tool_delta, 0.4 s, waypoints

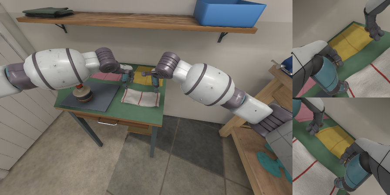R 58 437 517, -1 100 4, -6 -4 100, 45, tips 21 25 153, 30 91 155, 6 91 154. L -118 437 555, 1 100 6, -32 6 -95, 50, tips 21 -23 153, 30 -93 155, 6 -93 154. Base. Head 2 46. Camera 1238, 0 72 70, 100 0 0

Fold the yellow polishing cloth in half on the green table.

R500500500500500500513t500494500i500506500m500506500 L500500500498500500510t500505500i500495500m500495500 B500500500
